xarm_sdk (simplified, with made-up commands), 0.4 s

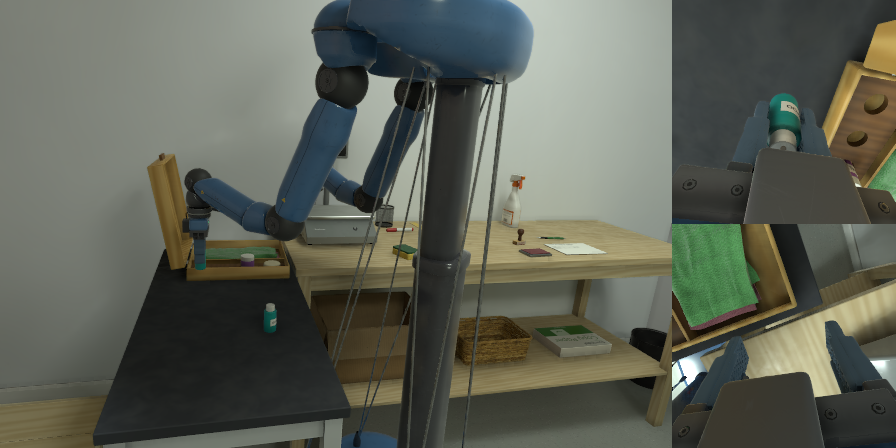R 559 -268 152, 22 13 -97, 53 -85 0, 77. L 537 191 104, -1 1 -100, 67 -74 -1, 29. Base. Camera -426 1112 553, 47 -85 -25, -86 -50 5
right.set_servo_cartesian([558.9, -267.5, 152.3, 179.8, -14.9, 32.1])
right.set_gripper_position(701)
left.set_servo_cartesian([537.3, 191.4, 104.2, -179.4, 0.0, 42.1])
left.set_gripper_position(266)
base.move(0.0, 0.0, 0.0)

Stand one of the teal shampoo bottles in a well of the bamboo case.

right.set_servo_cartesian([559.0, -267.6, 152.2, 179.9, -14.9, 32.1])
left.set_servo_cartesian([602.0, 115.7, 98.1, -179.8, 0.0, 42.2])
left.set_gripper_position(234)
base.move(0.0, -0.1, 0.0)
